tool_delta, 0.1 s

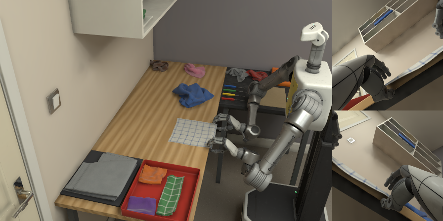R 316 1193 1752, -90 37 23, -36 -93 10, 35, tips 14 25 134, 25 77 135, 6 76 136, -11 78 131. L 261 1194 1533, -90 38 23, 36 93 -9, 37, tips 14 -24 134, 25 -77 135, 7 -77 135, -11 -77 132. Base. Camera 1195, 0 53 85, 100 0 0

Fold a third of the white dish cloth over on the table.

R500500500500500500491t501504500i500495500m500494500r500495500 L500500500500500500493t500497500i500505500m500504500r500506500 B500500500
